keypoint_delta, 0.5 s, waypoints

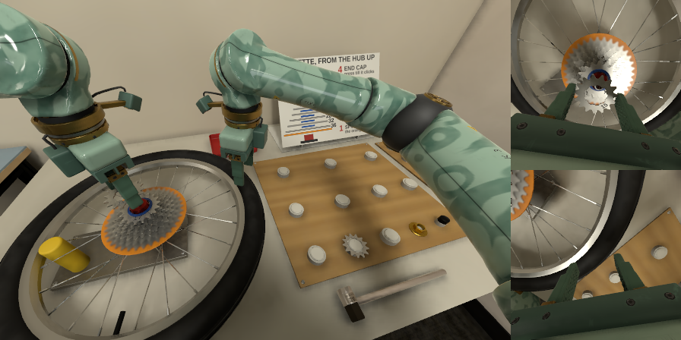R -26 287 308, -2 100 0, 27 1 96, 57. L -237 258 221, -2 100 0, 81 1 -59, 63. Base. Head -14 43. Camera 442, 0 68 73, 100 0 0

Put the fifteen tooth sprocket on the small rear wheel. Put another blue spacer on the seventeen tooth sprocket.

R547514521503501499503501499 L505528501496499506509500497 B500500500
